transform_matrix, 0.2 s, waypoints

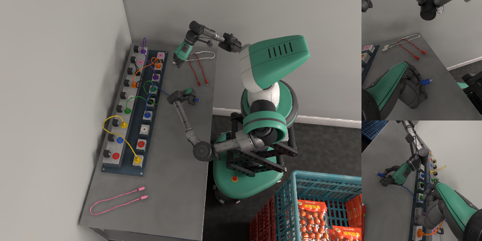R 478 -227 193, 23 -11 -97, 42 91 0, 12, tips 17 28 107, 17 66 108, 6 44 74, -10 40 66, -21 39 59. L 389 -102 22, -47 1 -88, 2 100 0, 2, tips 18 -34 106, 18 -58 107, 6 -44 64, -10 -41 57, -22 -40 52. Base. Camera 368 874 1412, 6 -51 -86, -100 -8 -2
right matrix: -0.877 0.419 0.233 0.478 0.404 0.908 -0.111 -0.227 -0.258 -0.003 -0.966 0.193; gripper: 0.012; thumb: 0.017 0.028 0.107; index: 0.017 0.066 0.108; middle: 0.006 0.044 0.074; ring: -0.010 0.040 0.066; little: -0.021 0.039 0.059
left matrix: -0.883 0.022 -0.469 0.389 0.019 1.000 0.011 -0.102 0.469 0.001 -0.883 0.022; gripper: 0.002; thumb: 0.018 -0.034 0.106; index: 0.018 -0.058 0.107; middle: 0.006 -0.044 0.064; ring: -0.010 -0.041 0.057; little: -0.022 -0.040 0.052
base: 0.000 0.000 0.000

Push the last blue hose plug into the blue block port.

right matrix: -0.875 0.424 0.231 0.478 0.410 0.906 -0.111 -0.227 -0.257 -0.002 -0.967 0.193; gripper: 0.011; middle: 0.006 0.043 0.074; ring: -0.010 0.041 0.065; little: -0.021 0.039 0.060
left matrix: -0.883 0.022 -0.469 0.417 0.019 1.000 0.011 -0.075 0.470 0.000 -0.883 0.070; gripper: 0.000; thumb: 0.020 -0.047 0.099; index: 0.021 -0.045 0.100; middle: 0.006 -0.045 0.063; ring: -0.010 -0.043 0.056; little: -0.021 -0.041 0.052
base: 0.000 0.000 -0.001
